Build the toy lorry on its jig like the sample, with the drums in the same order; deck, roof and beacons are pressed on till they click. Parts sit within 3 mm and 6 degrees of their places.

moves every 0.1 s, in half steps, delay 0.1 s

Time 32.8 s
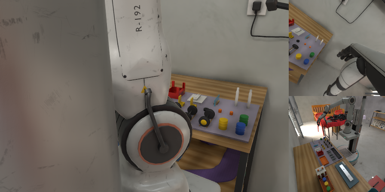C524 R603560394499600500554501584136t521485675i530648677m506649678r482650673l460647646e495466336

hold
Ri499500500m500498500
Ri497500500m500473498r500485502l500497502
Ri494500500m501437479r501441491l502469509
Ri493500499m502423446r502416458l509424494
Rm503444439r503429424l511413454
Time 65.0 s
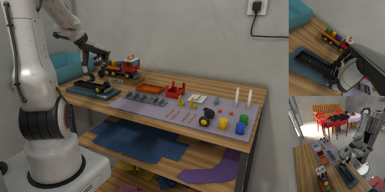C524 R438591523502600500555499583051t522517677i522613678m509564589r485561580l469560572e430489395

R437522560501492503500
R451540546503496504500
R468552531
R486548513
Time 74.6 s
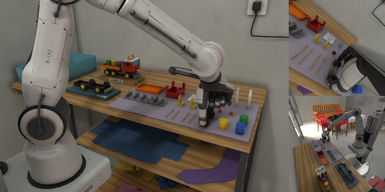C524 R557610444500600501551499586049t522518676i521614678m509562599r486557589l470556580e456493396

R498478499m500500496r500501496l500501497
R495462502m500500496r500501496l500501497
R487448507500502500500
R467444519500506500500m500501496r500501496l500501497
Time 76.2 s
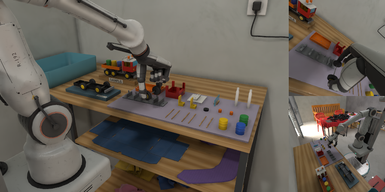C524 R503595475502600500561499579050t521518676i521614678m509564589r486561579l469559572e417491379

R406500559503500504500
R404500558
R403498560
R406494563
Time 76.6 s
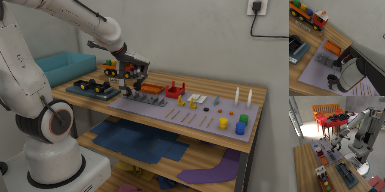C524 R482595487502600500561499579050t521518676i521614678m509564589r486561579l469559572e421492373

R409494565
R409494565
R413492567
R414490570
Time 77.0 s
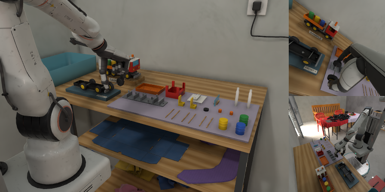C524 R462594501502600500561498579050t521518676i521614678m509564589r486561579l469559572e428490377

R415490571
R417488572501498503500
R416488573501494503500
R417492572501490503500
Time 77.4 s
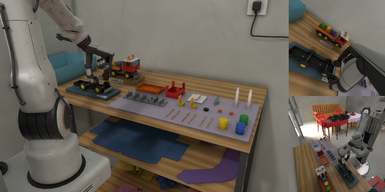C524 R443592516502600500561498579050t521518676i521614678m509564589r486561579l469559572e430489391

R418496570501488503500
R421504569501488503500
R426516563501488503500
R437532555
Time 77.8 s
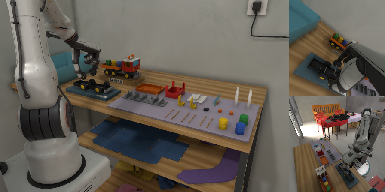C524 R425591532502600500555499584050t521518676i521614678m509564589r486561579l469559572e428490406

R456544540504496502500
R474548523
R489542508
R500528500
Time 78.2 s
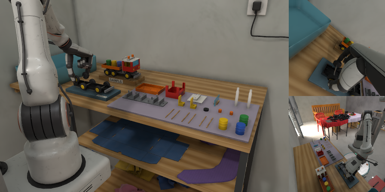C524 R414600542502600500551499586050t521518676i521614678m509564589r486561579l469559572e423494419

R503510499
hold
R504498497
hold
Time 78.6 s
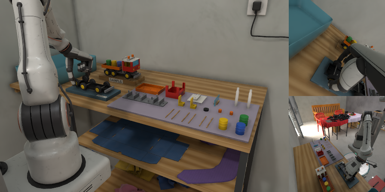C524 R413604542501600501551499586050t521518676i521614678m509564589r486561579l469559572e423494420

hold
hold
R504498497
hold
R502498496
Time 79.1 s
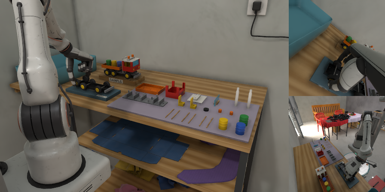C524 R414604542501600501551499586050t521518676i521614678m509564589r486561579l469559572e423494420

hold
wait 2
R501500498
R498504499
R498506499
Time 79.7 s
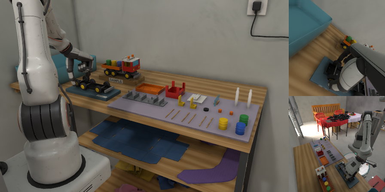C524 R414604542501600501551499586050t521518676i521614678m509564589r486561579l469559572e423494420

R501504498
R502504496
R501506498
R500506500
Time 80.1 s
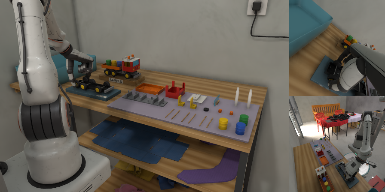C524 R414606542501600501551499586050t521518676i521614678m509564589r486561579l469559572e423494421

R501504498
R501502498
R501502498
Rt502511500
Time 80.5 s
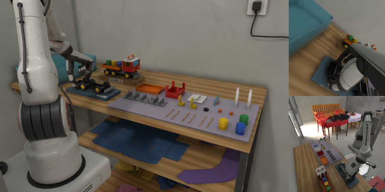C524 R414607542501600501551499586050t521518676i521614678m509564589r486561579l469559572e423494421

hold
hold
R501498498t500505500i500495500
Rt499500500i500499500
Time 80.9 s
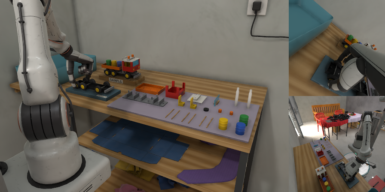C524 R414607542501600501551499586050t522518677i521614678m509564589r486561579l469559572e423495421

R501498498t499499500i500501500
Rt500498500i500502500
Rt500498500i500502500
R501494498t500497500i500503500
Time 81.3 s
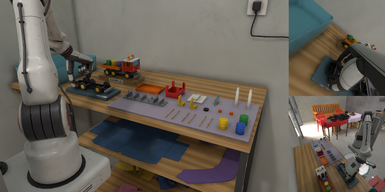C524 R414607542501600501551499586053t521516677i521616678m509564589r486561579l469559572e423495421

R501484498t500496500i501504500m500499506r500497504l501498505
R502472496t500497500m500499508r500498504l500498504
R508456493m500501510r500497509l501498508
R520446488t500503500i500496500m499499512r500498511l501498509
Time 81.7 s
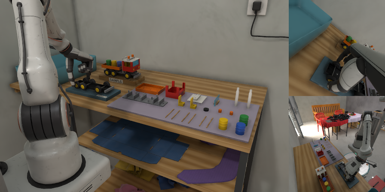C524 R414603542501600501551499586058t521512677i521620678m509563595r486559583l469557576e423494420

R545450474t500509500i500490500
R568464461t500512500i500487500
R585480454t500511500i500490500m500500501
R591492451t500503500i500495500
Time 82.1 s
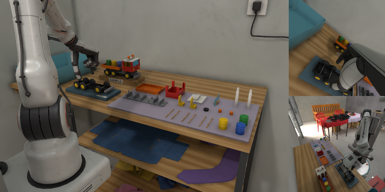C524 R425594536501600501551498586043t521522677i522609678m508561605r486557593l470555584e427491411

R595502448t500502500i500497500
R595504448t500499500i500499500
R598508447t500504499i500496500m500500498r500500499l501500499
R596508447t500503500i500499500m500500501r500500501l501500500
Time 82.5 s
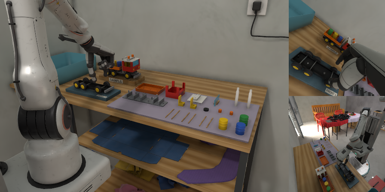C524 R445595525500600501551499586038t522524677i522606678m509562605r486557594l470555584e430489399

R596510447t500504500i500498500m501500500r500500499
R595508448t500501500i500501500m500500501r500500501l500500501
R595508448
R595508448501500498500t500499500
